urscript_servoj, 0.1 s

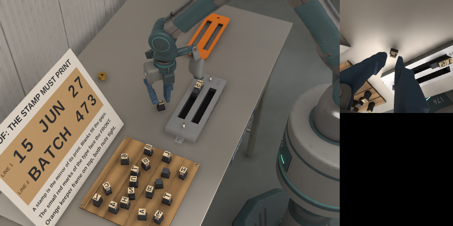R joints 8 33 107 0 40 -124, 555 -73 62, 0 0 -100, -90 -44 0, 24. Torso joints 180. Base. Camera 446 913 1129, 6 -65 -76, -100 -10 0
servoj([0.1385, 0.5828, 1.8597, -0.0012, 0.6988, -2.1585])
rq_move(186)
set_torso([0.180])
set_base([0.000, 0.000, 0.0000])

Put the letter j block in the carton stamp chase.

servoj([0.1393, 0.5958, 1.8613, -0.0011, 0.6843, -2.1594])
set_base([0.000, 0.000, 0.0001])
